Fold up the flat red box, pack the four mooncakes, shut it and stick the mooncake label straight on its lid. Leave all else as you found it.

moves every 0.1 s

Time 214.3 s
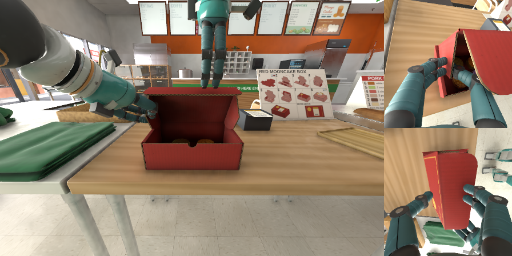C522 R505502328500599515500515401059t500462646i512538646m488537647e571463286 L469525327531558576595484474000t500508645i512492646m488491645e381500260 E500522

R492512502
hold
hold
R501501500 L500502500t500491495i500508497m500502499
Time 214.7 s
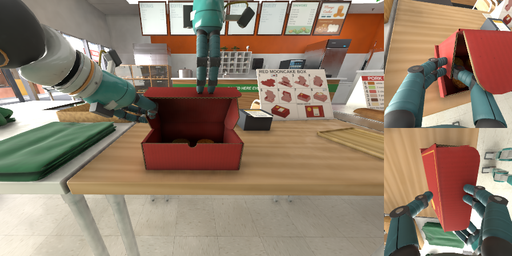C522 R504504328500599514501514401059t500462646i512538646m488537646e569465287 L469525327531558576595484474000t500508645i512492646m488491645e381500260 E500522

L500502499t500497499i500503499m500501500
L500503498t500501500i500499500m500499500
L500504496t500502500i500498500m500498500
L499507489t500503500i500497500m500496500
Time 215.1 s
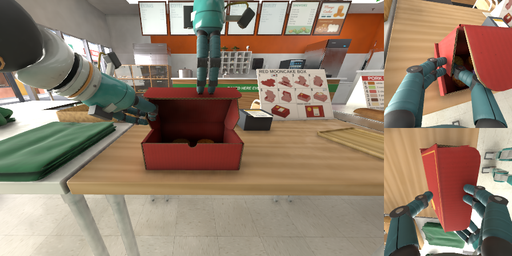C522 R504504328500599514501514401059t500462646i512538646m488537646e569465287 L469526326531558575595484474003t500510645i512490646m488489645e380500259 E500522

L496509482t500504500i500496500m500495500
L486509478t500512500i500489500m500488501
L474505477t500511500m500491501
Ri500500501 L462497482t500509500m500494501
